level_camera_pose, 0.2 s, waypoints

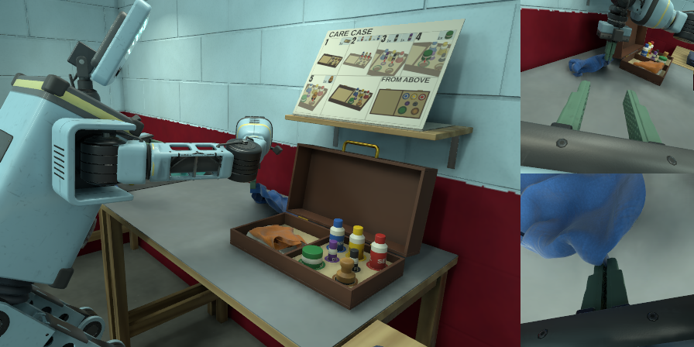R -16 373 1271, -1 100 1, 1 1 -100, 2. L -372 271 1410, 94 14 -33, -33 1 -94, 41. Base. Camera 477, 1 25 97, 100 -3 0
R496593568499600501501501400002 L407568603594514467467501406041 B500500500

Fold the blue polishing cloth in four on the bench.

R493588569499600500514501401002
